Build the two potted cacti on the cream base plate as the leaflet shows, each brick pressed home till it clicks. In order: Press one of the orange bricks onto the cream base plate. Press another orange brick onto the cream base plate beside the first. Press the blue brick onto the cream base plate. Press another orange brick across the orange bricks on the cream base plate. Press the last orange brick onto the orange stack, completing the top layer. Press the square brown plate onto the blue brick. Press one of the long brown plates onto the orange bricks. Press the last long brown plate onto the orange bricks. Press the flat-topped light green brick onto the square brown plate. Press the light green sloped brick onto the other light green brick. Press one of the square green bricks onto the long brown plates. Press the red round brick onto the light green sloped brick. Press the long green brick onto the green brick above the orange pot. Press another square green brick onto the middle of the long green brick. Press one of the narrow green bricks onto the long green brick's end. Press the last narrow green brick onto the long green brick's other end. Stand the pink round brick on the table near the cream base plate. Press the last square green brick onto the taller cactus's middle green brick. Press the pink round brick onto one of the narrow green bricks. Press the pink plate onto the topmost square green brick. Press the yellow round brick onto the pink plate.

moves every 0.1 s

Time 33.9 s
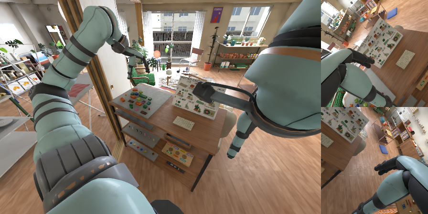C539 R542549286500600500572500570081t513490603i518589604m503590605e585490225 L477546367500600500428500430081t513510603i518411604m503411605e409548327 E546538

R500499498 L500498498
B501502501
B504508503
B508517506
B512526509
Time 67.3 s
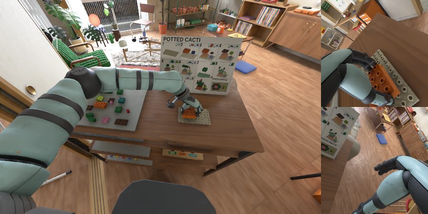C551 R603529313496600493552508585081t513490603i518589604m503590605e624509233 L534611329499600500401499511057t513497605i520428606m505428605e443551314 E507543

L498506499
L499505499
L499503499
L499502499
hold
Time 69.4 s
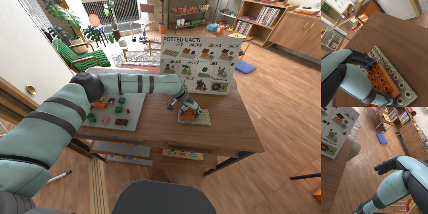C551 R603529313496600493552509585081t513490603i518589604m503590605e624509233 L534615331500600499401500512057t513497605i520428606m505428605e443555313 E507543

L499499498
L501499498
L501499499
L500499501
L498500501
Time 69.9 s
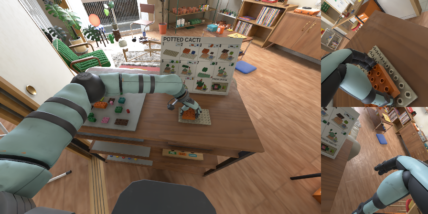C551 R603529313496600493552508585081t513490603i518589604m503590605e624509233 L534615331500600499401500512057t513498605i520428606m505428605e444555313 E507543

L498504500
L498509499
L498511499t503462493i498519497m500519496
L498512500
L498511499
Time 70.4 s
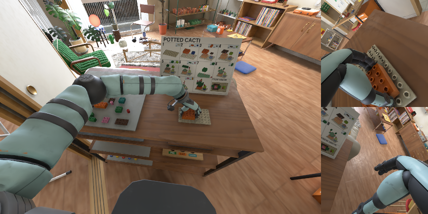C551 R603529313496600493553508585081t513490603i518589604m503590605e624509234 L535617332500600500401500512057t513498605i520429605m506429605e445557314 E507543

L497509498
L497504498
L497499499
L497499499e500496500
hold
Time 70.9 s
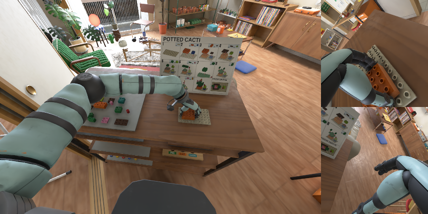C551 R603530313496600493552509585081t513490603i518589604m503590605e624509233 L534616331500600499401500512057t513498605i520428605m506428605e444555313 E507543

L498499498t502460493i499518498
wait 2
L499500499t501470497i499514499m499514497
Lt500490500i499505500m500505499
Lt500501500i500499500m500499500
L499499499t500501500i500499500m500499500
Lt500501500i500498500m500498500
L499496499t500501500i500498500m500498500
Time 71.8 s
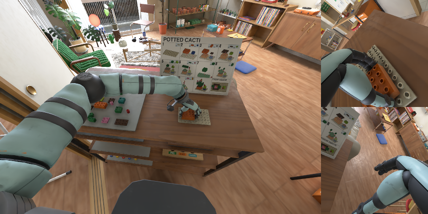C551 R603530313496600493553509585081t513490603i518589604m503590605e624509233 L534617331500600499401500512062t513501604i520426605m505426605e444555313 E507543

L499488499t500504500i500494500m500494500
L497480500i500493500m500494500
L490475502500496500500t500502500i500495500
L481473505500491500500t500499500
L467480510500488500500t500497500
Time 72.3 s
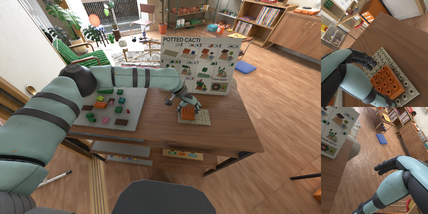C551 R603530313495600493552509585081t513490603i518589604m503590605e624509233 L530607332500600500400500505072t513504604i520420605m505420605e438547314 E507543

L455488514500487499500
L450494516500486500500
L449498517499486500500e460491490
L449498517499486500500e462492488
L449498517500486501500e464493486
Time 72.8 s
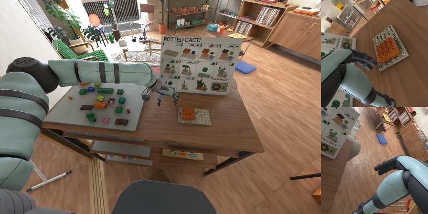C551 R603529313496600493552509585081t513490603i518589604m503590605e625509233 L504603341501600500402501479069t513502604i520420605m505420605e416541309 E507543

L449498517500486501500e467494485
L449498517500486500500e470495484
L449499517500486500500
L450499517500485501500
L450499517500485501500
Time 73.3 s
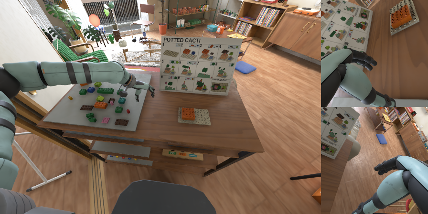C551 R603530313496600493552508585081t513490603i518589604m503590605e625509233 L476603351501600500412500452069t513502604i520420605m505420605e398538299 E507543

L450498517500486500500
L450498517500486500500
L450498517500486501500
L449498517500486501500
L450498517500485500500e490496489
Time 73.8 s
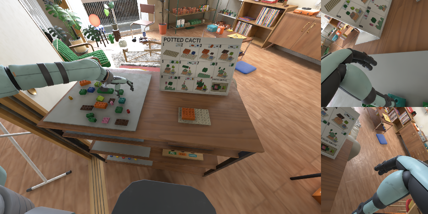C551 R603530313496600493552508585081t513490603i518589604m503590605e625509233 L447603361501600500428500430069t513502604i520420605m505420605e388538290 E507543

L450498517501485500500
L450497517501486501500
L450497517500486501500
L450498517500486501500
L450498517500485501500
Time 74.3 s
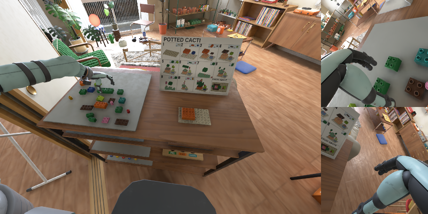C551 R603529313496600493552508585081t513490603i518589604m503590605e625509233 L420602371500600500450500413069t513502604i520420605m505420605e384538285 E507543

L450498517501485500500
L451498516501486501500
L454499515500487501500e506504507
L461501514500488501500
L468505511501490501500
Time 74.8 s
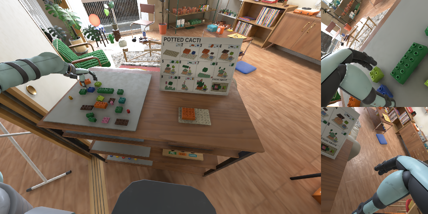C551 R603529313496600493552508585081t513490603i518589604m503590605e625509233 L394603380501600499474500403069t513502604i520420605m505420605e385541287 E507543

L479510507501492501500
L488512504501494501500
L496508501
L500502499500499500500
hold
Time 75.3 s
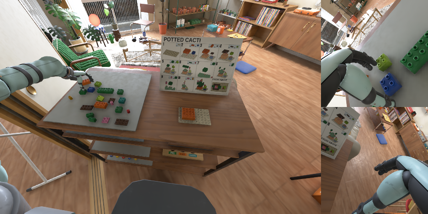C551 R603529313496600493552508585081t513490603i518589604m503590605e625509233 L387608382500600500483500401069t513502604i520420605m505420605e387545289 E507543

hold
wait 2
L501498499
L502498499
hold
hold
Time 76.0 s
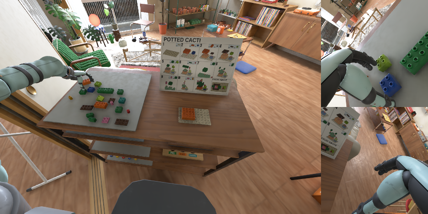C551 R603529313496600493552508585081t513490603i518589604m503590605e625509233 L387608383500600500483500401069t513502604i520420605m505420605e387545289 E507543

hold
Lt500495500i500506500m500506500
L500499499
Lt500495500i500506500
L500500499t500495500i500506500m500505500
L500506499t500495500i500506500m500505500
